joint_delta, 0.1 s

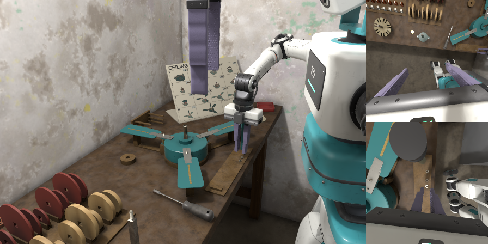R joints 82 70 -104 133 -107 76 -2, 310 -270 63, 0 0 -100, -93 37 0, 20. L joints -18 140 53 91 -40 107 -139, 362 252 493, 0 0 -100, 0 -100 0, 128. Torso joints 375. Base. Camera 289 736 626, 21 -89 -41, -97 -22 -3

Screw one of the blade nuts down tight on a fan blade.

R504501492494501493671500 L500500500501500499500500 B500500500
